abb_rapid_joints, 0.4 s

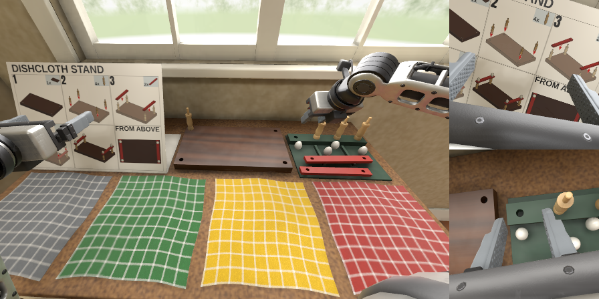R joints 95 85 -94 115 65 -67 49, 471 -422 118, 56 -14 -82, -25 -97 0, 43. L joints 20 10 0 136 15 -76 3, 507 202 217, 96 -17 -21, -18 -98 0, 110. Torso joints 306. Base. Head -18 42. Camera 119 -26 406, 71 -23 -67, -31 -95 0
T_ROB_R: MoveAbsJ [95.1,85.2,-93.6,114.8,65.2,-66.5,49.3], vmax, fine, tool0;
T_ROB_R: g_MoveTo 42.7;
T_ROB_L: MoveAbsJ [19.5,9.7,-0.5,135.6,15.1,-75.9,2.7], vmax, fine, tool0;
T_ROB_L: g_MoveTo 110.0;
Set_torso [306.3];
Set_base [0.0,0.0,0.0];
Set_head [-18.0,42.1];

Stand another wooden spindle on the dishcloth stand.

T_ROB_R: MoveAbsJ [91.3,88.4,-94.6,109.7,63.3,-61.7,49.0], vmax, fine, tool0;
T_ROB_L: MoveAbsJ [19.5,9.7,-0.5,135.6,15.0,-75.9,2.7], vmax, fine, tool0;
